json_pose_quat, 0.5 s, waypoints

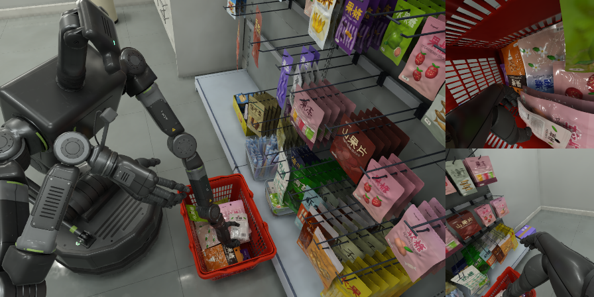R 511 -67 797, 24 71 -67, 93 -36 -4, 96, tips 15 -12 123, 21 106 124, 4 106 125, -13 107 122, -28 104 102. L 589 202 132, 50 66 -56, -15 70 69, 54, tips 15 -12 124, 21 -81 125, 4 -82 126, -12 -82 122, -27 -83 109. Camera 832 -413 1370, -31 62 -72, 89 46 1
{"right": {"position": [0.511, -0.067, 0.797], "rotation": [0.246, -0.757, -0.510, -0.326], "gripper": 0.096, "thumb": [0.015, -0.012, 0.123], "index": [0.021, 0.106, 0.124], "middle": [0.004, 0.106, 0.125], "ring": [-0.013, 0.107, 0.122], "little": [-0.028, 0.104, 0.102]}, "left": {"position": [0.589, 0.202, 0.132], "rotation": [0.268, 0.030, 0.883, 0.384], "gripper": 0.054, "thumb": [0.015, -0.012, 0.124], "index": [0.021, -0.081, 0.125], "middle": [0.004, -0.082, 0.126], "ring": [-0.012, -0.082, 0.122], "little": [-0.027, -0.083, 0.109]}}

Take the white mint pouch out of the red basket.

{"left": {"position": [0.590, 0.197, 0.137], "rotation": [0.259, 0.031, 0.883, 0.391], "gripper": 0.052, "thumb": [0.015, -0.013, 0.124], "middle": [0.004, -0.079, 0.126], "ring": [-0.012, -0.081, 0.122]}}
